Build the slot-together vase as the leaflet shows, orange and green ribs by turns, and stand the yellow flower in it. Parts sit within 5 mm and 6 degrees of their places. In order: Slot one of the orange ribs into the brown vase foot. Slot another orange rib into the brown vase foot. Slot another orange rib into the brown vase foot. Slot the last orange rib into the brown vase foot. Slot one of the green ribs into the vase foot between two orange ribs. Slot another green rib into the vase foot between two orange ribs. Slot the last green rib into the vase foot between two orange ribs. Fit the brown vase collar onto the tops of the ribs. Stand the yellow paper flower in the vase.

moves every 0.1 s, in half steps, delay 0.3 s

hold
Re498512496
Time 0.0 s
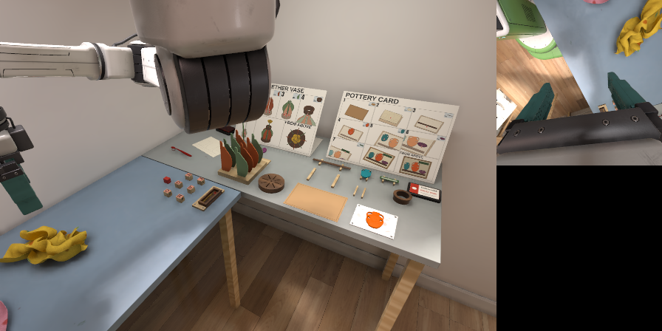C533 R399576346500600500429500571094e448534411

Re496528492
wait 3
B501500500
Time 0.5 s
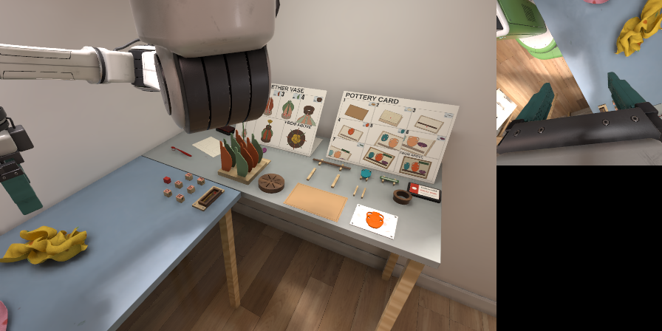C533 R399576346500600500429500571094e447536411

B507501500
B516502500
B525504500
B531505500
B536505501
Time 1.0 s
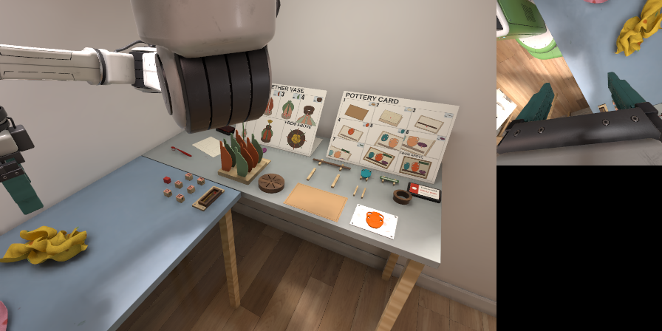C533 R400576347500600500429500571094e448537411

B538505501
B538505500
B534505500
B529504500
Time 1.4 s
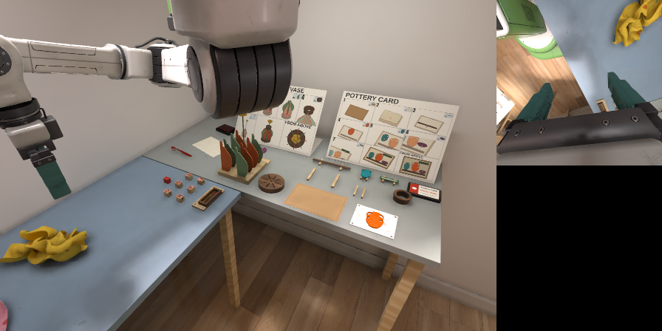C533 R408576358500600500429500571094e456537422

B522503500
B513502500
hold
hold
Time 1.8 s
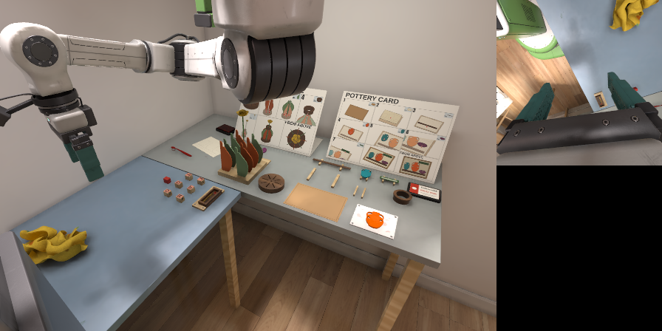C533 R417576370500600500429500571094e465537434

hold
hold
hold
hold
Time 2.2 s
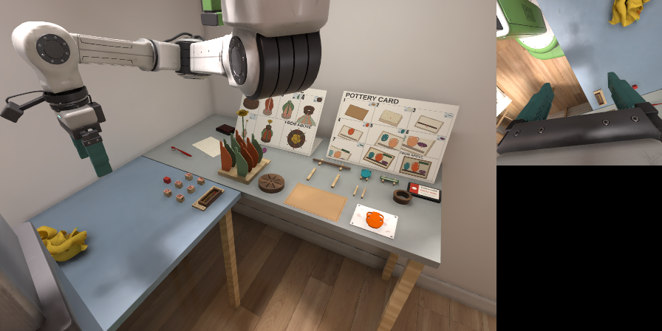C533 R419576372500600500429500571094e467537436

R506504512500504500460e516484513
R516508528500510500460e534476522
R530516555500520500460e563484533
R539524578500530500500e591492540
R550530597500536500460e614490544
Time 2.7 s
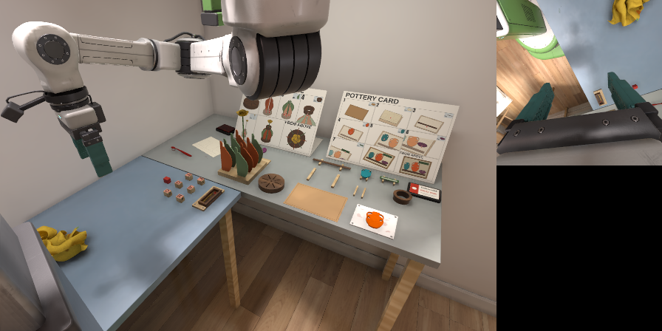C533 R419577373500600500430500571094e468536437

R555532607500540500460e626494538
R557532611500540500460e628508527
R557532611500540500460
R557534611500540500466
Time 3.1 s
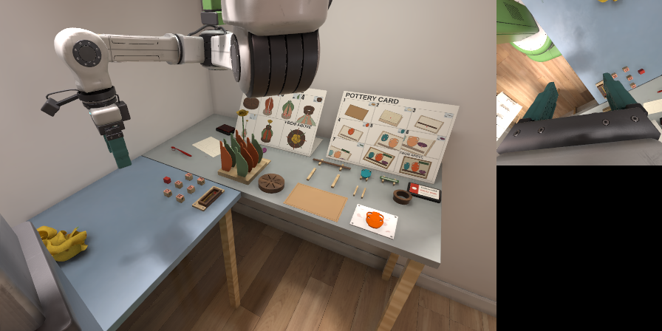C533 R427581388500600500445500583075e485533445

R558534612501542498500
R558534609501542498500
R557534611500540500500
R557534611500540500500e588518481
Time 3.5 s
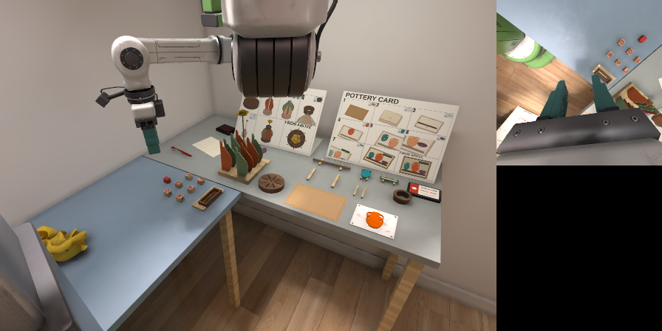C533 R439588411499600500471500596039e512536449

R557532611501540498500e573518480
R555532609503540500500
R557534611502542501500
R558534612500542500500
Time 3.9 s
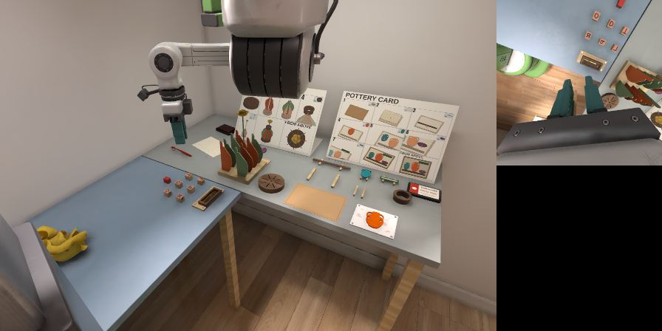C533 R451596434500600499501501600023e533539446

R555532609501540498500
R550530597501536498500
R543526584500532500500
R532518562502522501500
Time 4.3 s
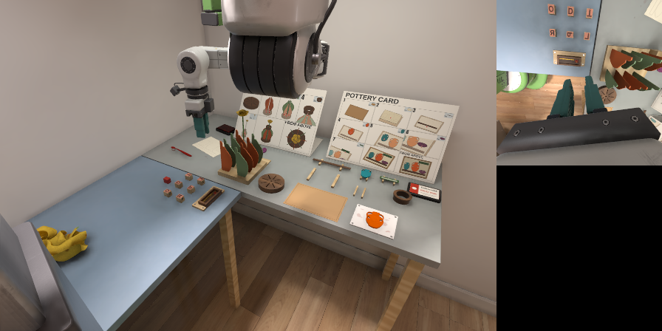C533 R463603457500600499531501595023e544542442

R520510539503514500500
R509504518
hold
R500498500500500500500
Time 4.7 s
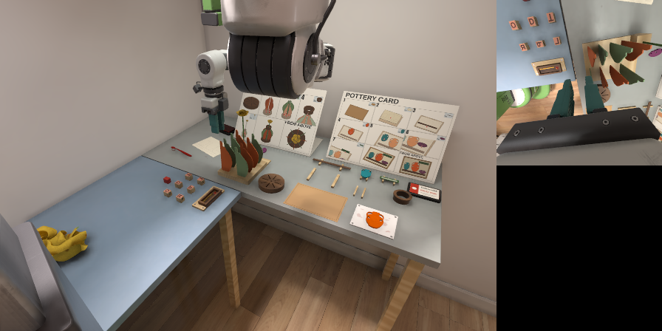C533 R473608475500600499551501586023e547543440

R498498499
hold
hold
R503510503
R505524507
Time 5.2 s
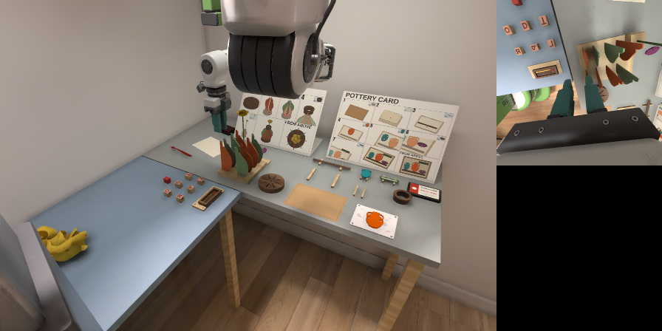C533 R474609477500600500554500584023e547543440

R508544512500498500500
R509554515500496500500e496532492
R508550512
R506534508
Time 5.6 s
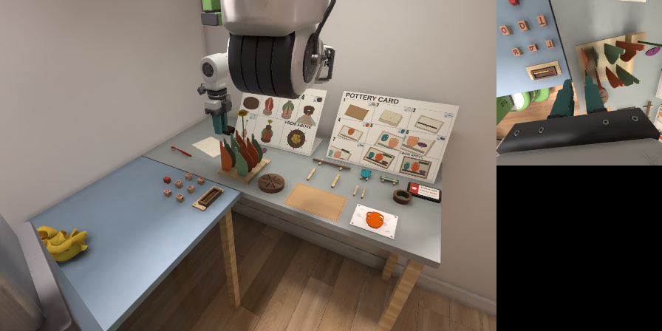C533 R474612478500600500553500585023e547544440

R505516504
hold
hold
hold
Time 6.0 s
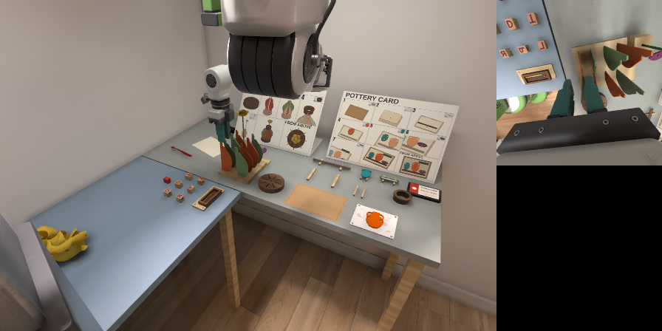C533 R476621481500600500552500585023e546550439

hold
R499516502
R499534504
R500552503
R500560500
R500552497
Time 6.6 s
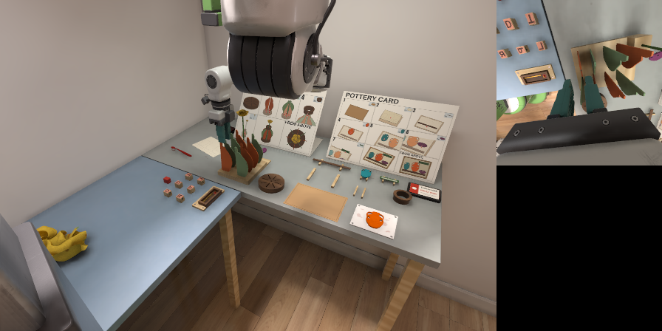C533 R476623481500600500552500585023e546550439

R498534496
R498514499
hold
hold
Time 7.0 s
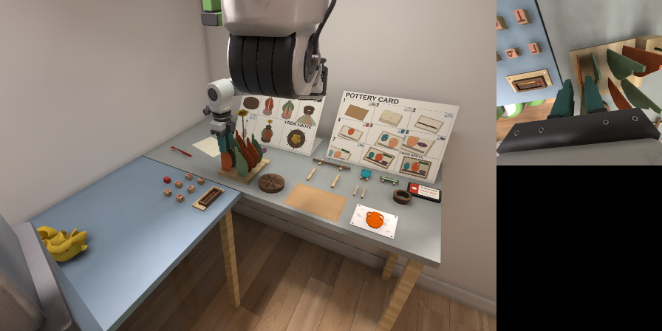C533 R476634481500600500552500585023e543556438

R500498500500498500477
hold
hold
hold
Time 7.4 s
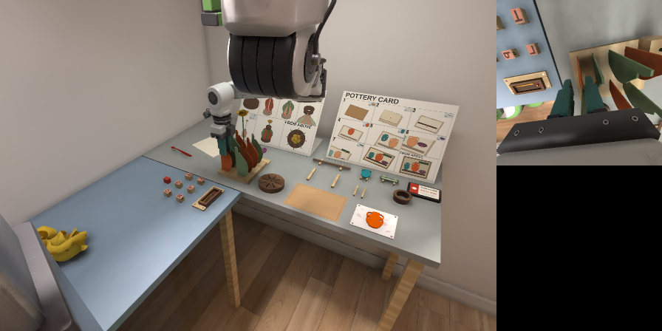C533 R476636481500600500552500585023e543557437

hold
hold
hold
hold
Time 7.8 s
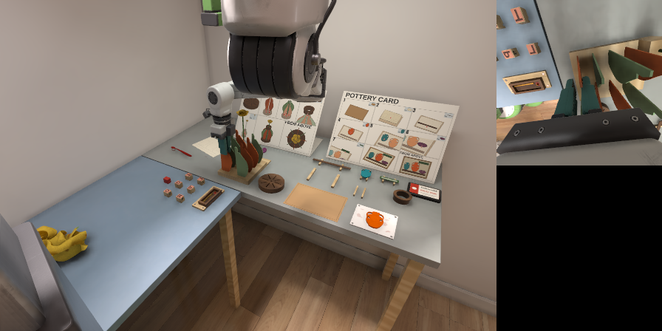C533 R476636481500600500551500586010e543557438

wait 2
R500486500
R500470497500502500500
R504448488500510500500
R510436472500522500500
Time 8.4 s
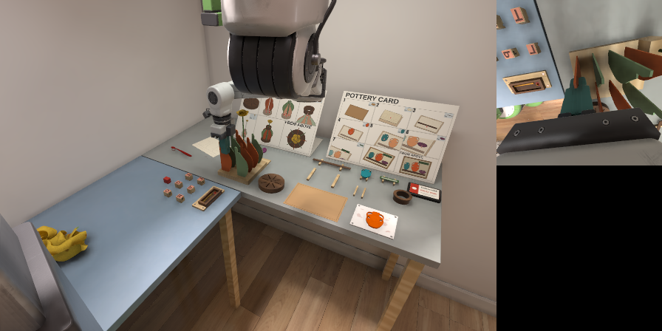C533 R476636481500600500551500586002e543557438

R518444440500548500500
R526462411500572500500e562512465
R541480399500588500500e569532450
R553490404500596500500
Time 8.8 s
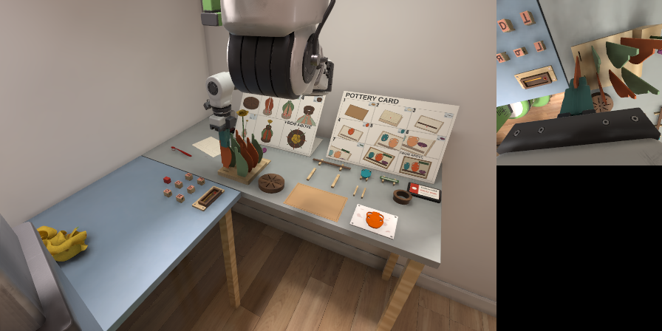C533 R477625477500600500561500579003e547553438

R572496422497600500500
R588498443497600500500
R605502469498598499500
R609508486498594499500
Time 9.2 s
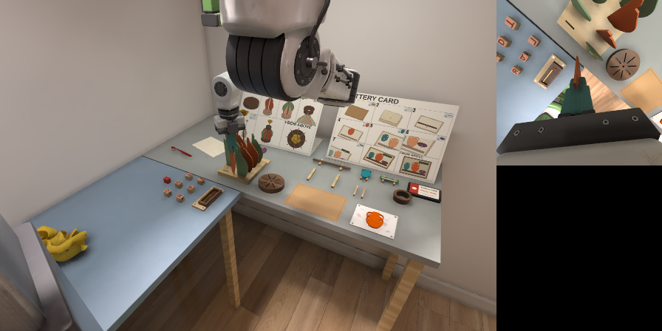C533 R486621457500600501596500528002e561557428

R592524498500574500500
R564542500500552500500e525534438
R533542504500528500500
R513534503
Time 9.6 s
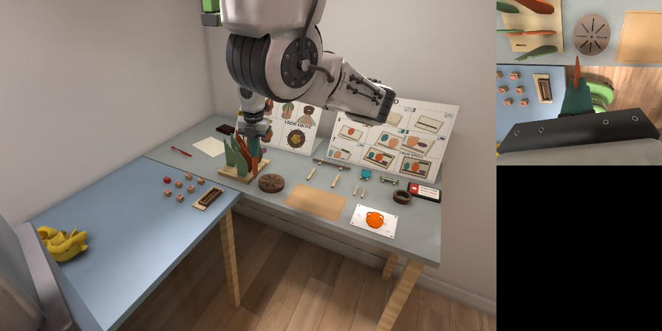C533 R507622451500600500592500460002e577562411

R503518503
hold
hold
hold
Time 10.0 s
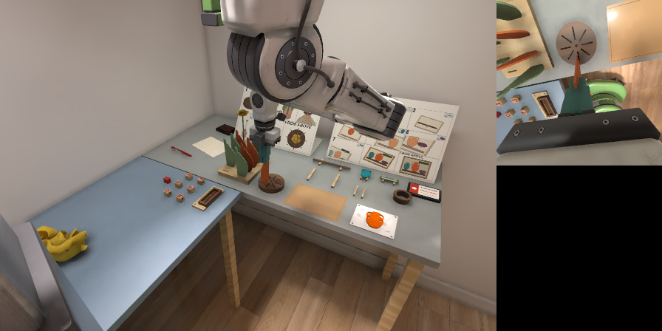C533 R514630452500600500583500445002e580568402

hold
R498498499
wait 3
R505502507500498500500
R510506510
R510508510500498500500
R506508508
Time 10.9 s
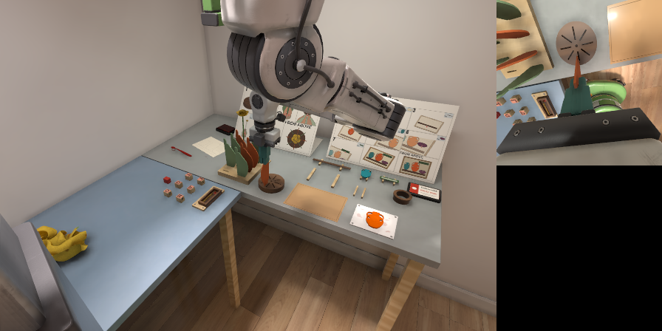C533 R514630452500600500584500445002e580568402

R505508504
R502508501
R500506500
R498506499
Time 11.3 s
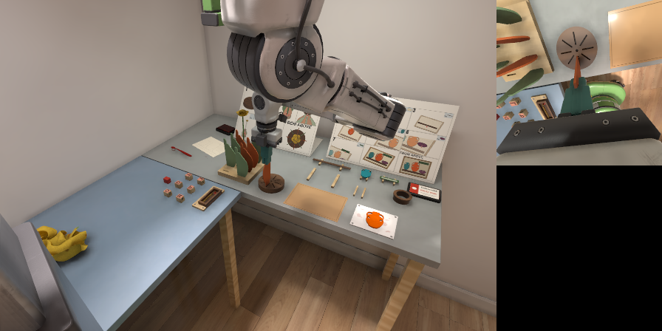C533 R515632454500600500584500446002e580568402

hold
hold
hold
R500506500
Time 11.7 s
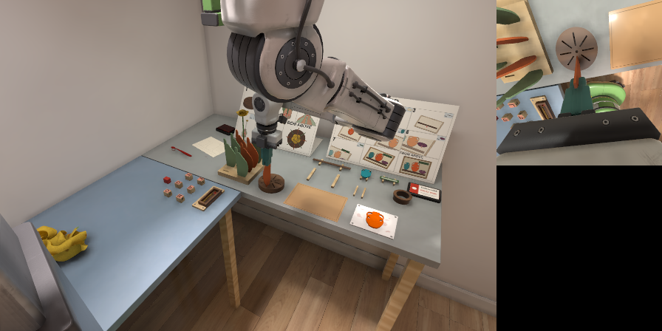C533 R515633454500600500584500446002e579568402

R500514500
R500514500
R500508500500500500511
hold
hold
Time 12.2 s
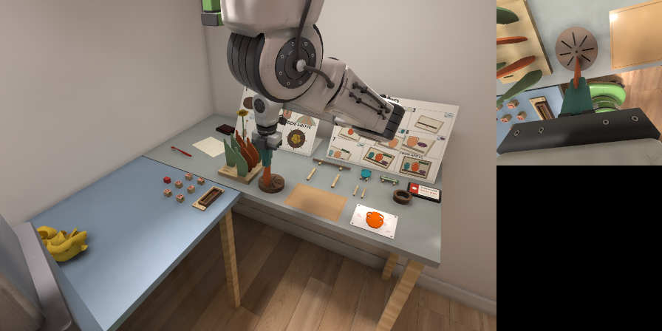C533 R515635454500600500584500446002e579569401

R500500500
hold
hold
hold
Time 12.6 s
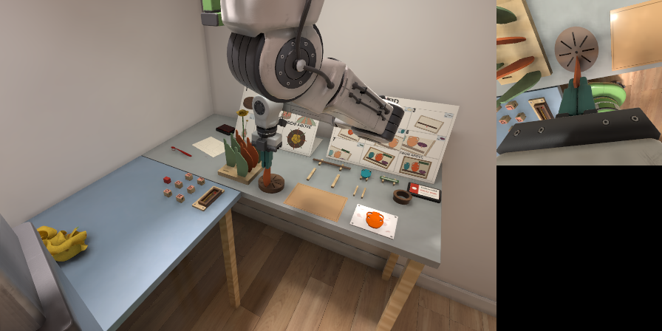C533 R515636454500600500584500446011e579570401

hold
R500496500
R500484500
R500466500
R500434500
R497408503500504500510
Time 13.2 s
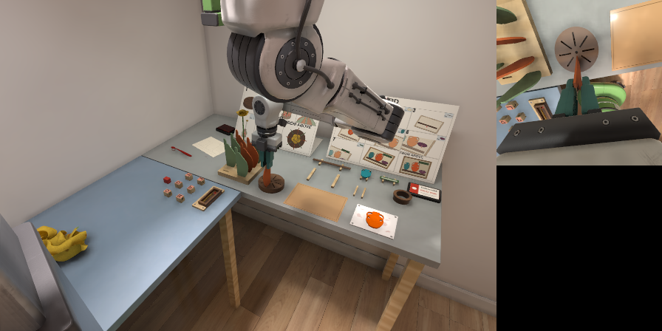C533 R516635454500600500584500446013e579569401

R492406516496518502500
R482424535493534505500
R471460561490560510500
R462494585489582514500
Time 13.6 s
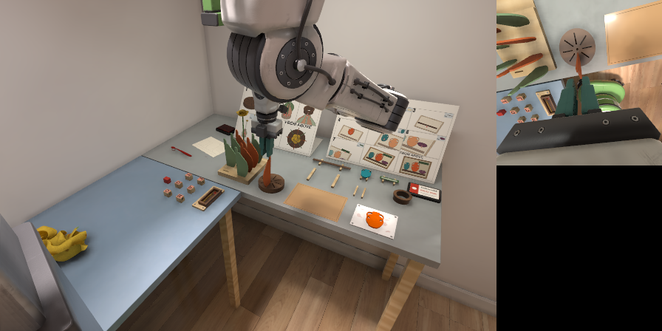C533 R515621455500600500583500444013e581564404

R456516598488594518500
R454522601491596521500e437538534
R453524606498598522500e440538526
R454524607501598521500e444532521
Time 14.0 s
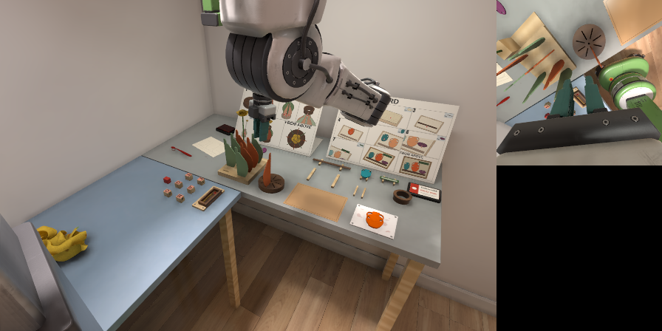C533 R509614469490599495549500413023e574563413

R462520601505590519500
R469518586505576517500
R478512562506554512500
R486508540505536507500
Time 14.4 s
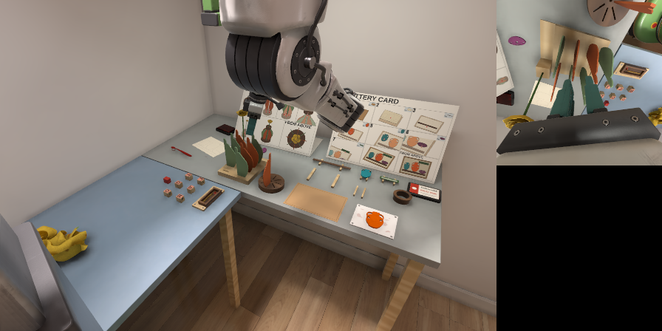C533 R500618491474597504482499402023e562570419

R494504521505518504500
hold
hold
R501500498501500498500
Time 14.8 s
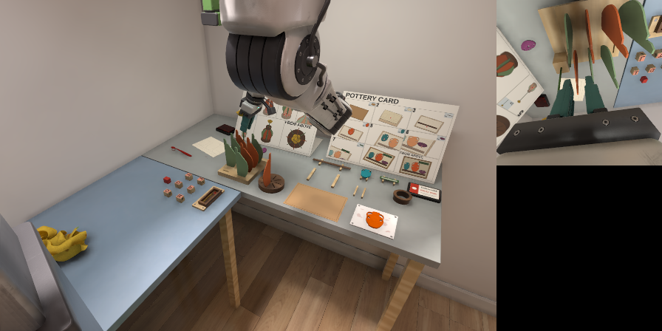C533 R496621502471594516449499414023e555572422

hold
hold
R500512500
R500526503
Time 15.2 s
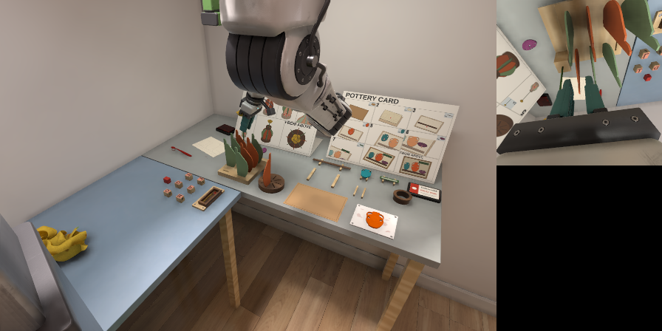C533 R496621502471594518448500415023e555573421

R493550505
R489564507
R485566506
R488556506
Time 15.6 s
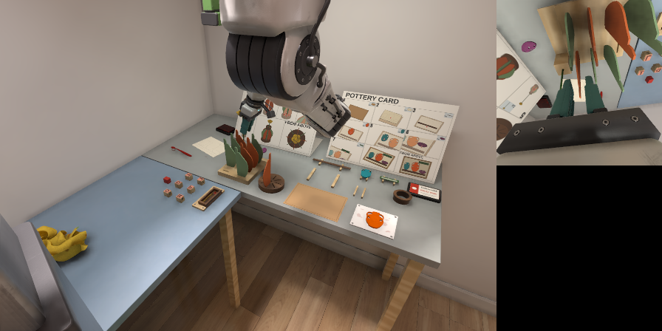C533 R496625503471594518448500415023e555574421

R489540504
R495524503
hold
hold
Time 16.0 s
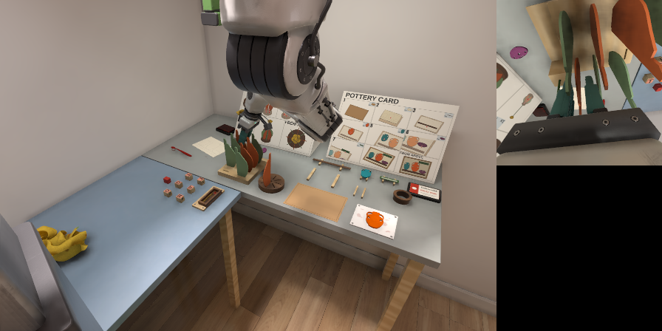C533 R493638504471594518448500414023e550577421

hold
R498500499500500500477
hold
hold
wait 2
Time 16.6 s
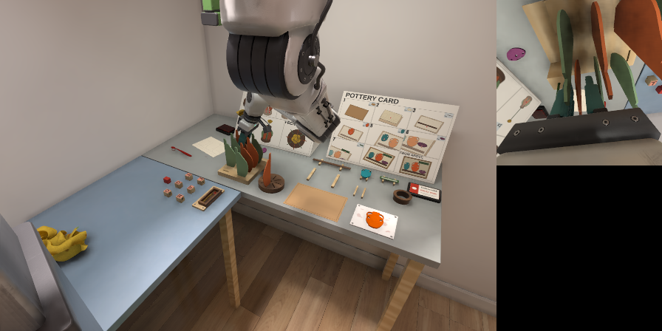C533 R492640504471594518448500415023e548578421

hold
hold
hold
hold
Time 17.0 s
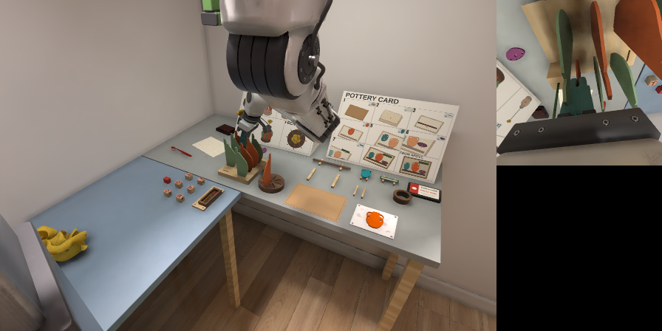C533 R492640504471594518448500415003e548578421

hold
R500484500
R502462501
R506430499500496500500
R516410500500488500500
R544410500500466500500
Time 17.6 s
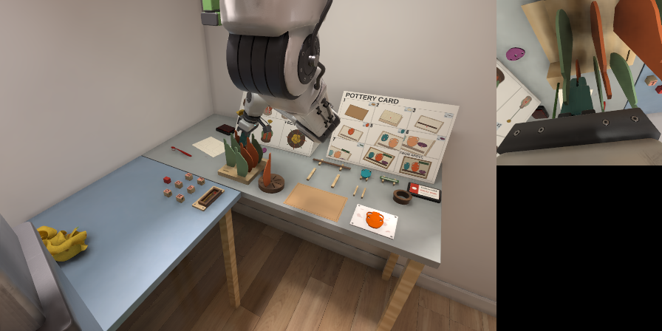C533 R492639504471594518448500414002e549578421

R574430498497440500500
R598460497497422500500e537440517
R609484499500414500500
R615498498500410500500
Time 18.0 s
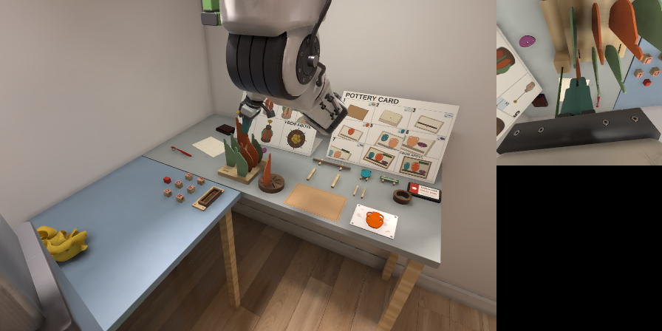C533 R496623504470594515458501409002e554571423

R613504497500410500500
R609508496500410500500
R598508490500406500500
R580508480501400498500
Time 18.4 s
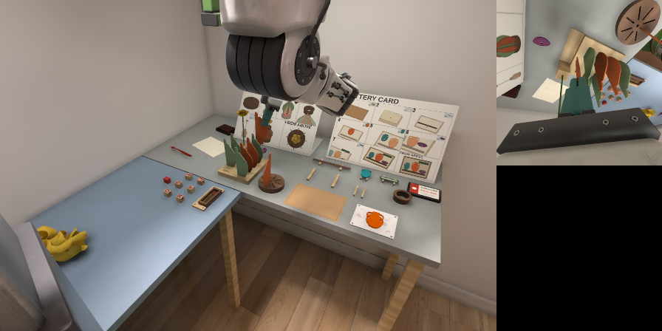C533 R518618504466594494516500401002e559560427

R548508467501396498500
R514510455501394498500
R471508443500394500500
R440508431500396500500
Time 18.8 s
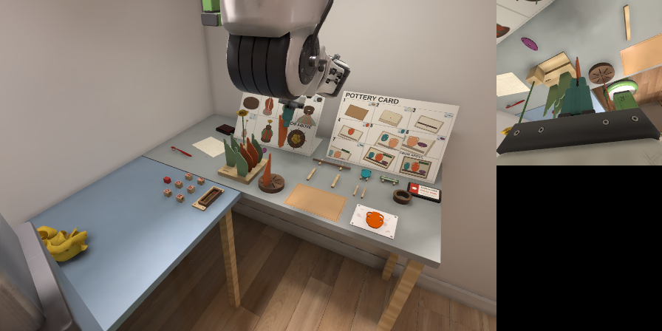C533 R539619502477594475574500432002e554550435

R417510422498396499500
R406510419497396500500e507518488
R401514422499398502500e497498503
R409524428499406502500
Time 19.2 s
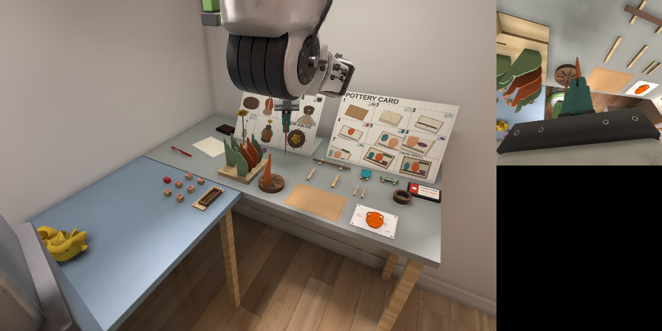C533 R535621490501594467600500502002e558551432

R427538441499424502500
R447546457499446502500
R473542476500472500500
R490532490500490500500
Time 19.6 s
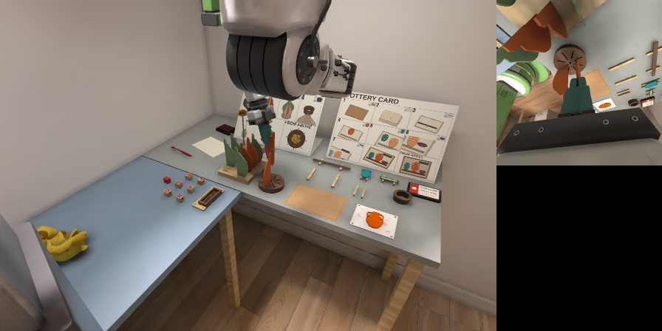C533 R516625474524594475573499568002e559552432

R497516497
hold
hold
R500500500
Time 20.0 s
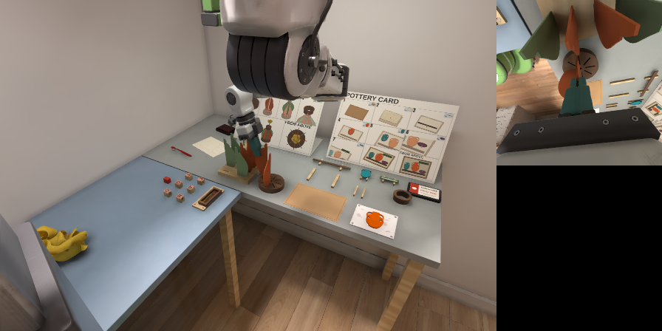C533 R509633468529594482553500585002e556555432

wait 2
R507502498
R514506496
R514508496
R510508498
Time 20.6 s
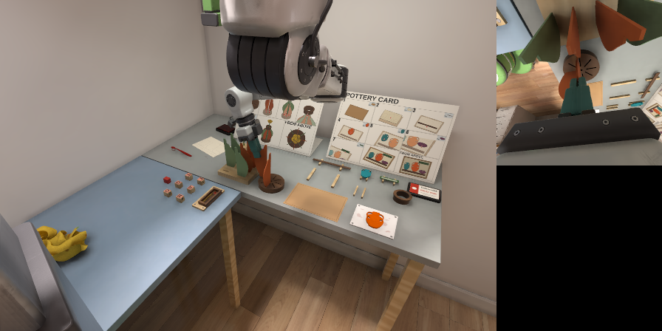C533 R509634468529594481554500584002e556556432

R504508498
R501508498
R500506500
R500506500
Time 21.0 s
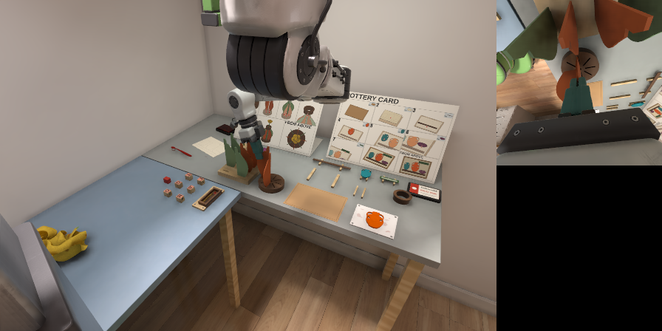C533 R511635468529594481554500584002e557556431

hold
hold
hold
R500506500
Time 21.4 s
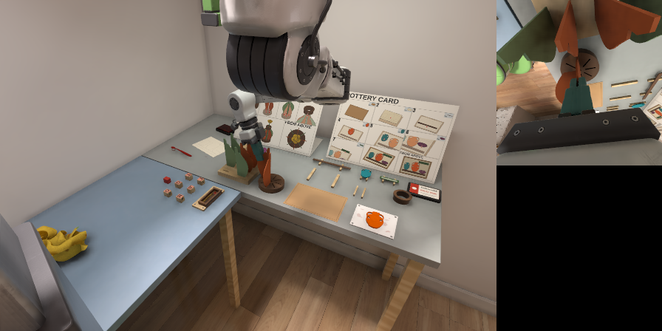C533 R511637468529594481554500584002e557557431

R500512500
R500514500
R500510500500500500511
hold
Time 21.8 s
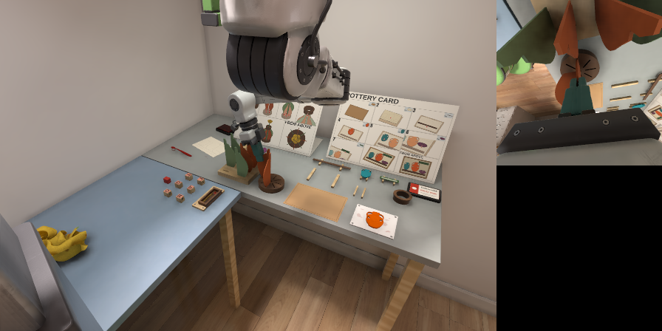C533 R511638468529594481554500584002e557557431

hold
hold
hold
hold
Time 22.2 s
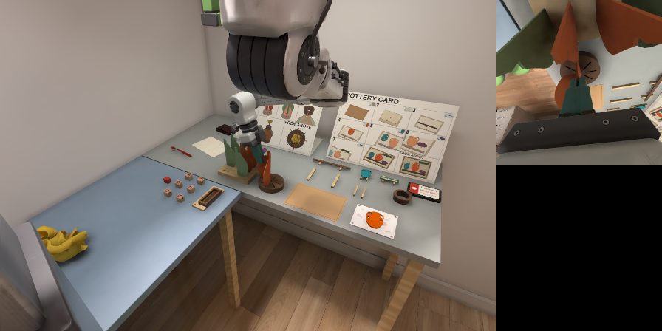C533 R511640468529594481554500584002e556558431

hold
hold
R498496499
R498486499
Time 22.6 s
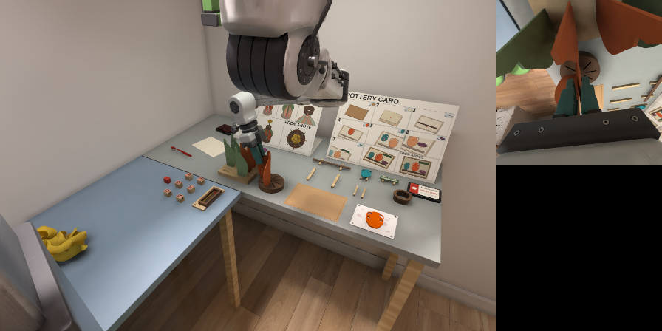C533 R511640468529594481554500584013e556558431

R500470500
R500446500
R497428503502500501510
R483430515508500512500
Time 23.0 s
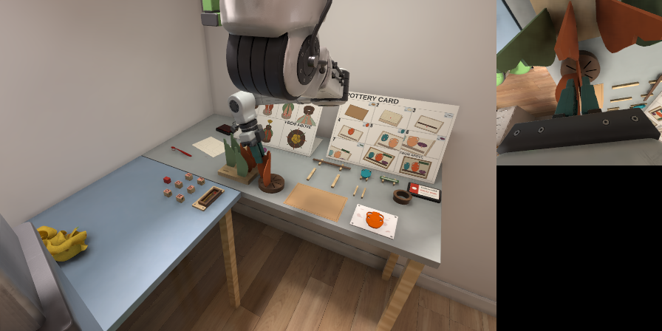C533 R511638468529594481554500584013e556558431

R464444528515498523500
R450464539519498531500
R445482545521498535500e513518484
R457494537517498529500
